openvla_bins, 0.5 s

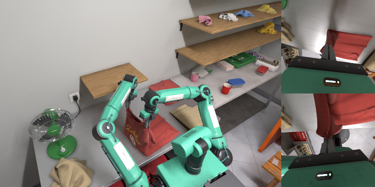R 40 199 1101, -11 84 53, 79 -24 56, 4. L -91 88 1242, -11 83 55, 80 -26 55, 2. Base. Camera 1974, 1 -79 -61

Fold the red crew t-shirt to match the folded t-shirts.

104 140 112 128 126 128 2 102 141 111 128 127 127 5 134 99 127
